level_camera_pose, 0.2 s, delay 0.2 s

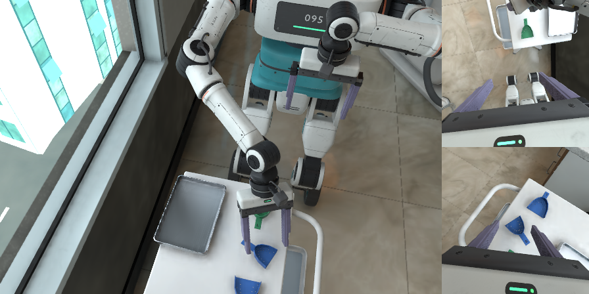R 135 961 419, 10 90 -43, -98 0 -21, 89. L 255 735 689, 0 100 0, -97 0 23, 128. Camera 1782, 1 79 61, 100 -2 0
R534740355510590457402500479089 L564684422500600500403500523128

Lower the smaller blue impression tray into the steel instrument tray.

R534742354510589456403500478089
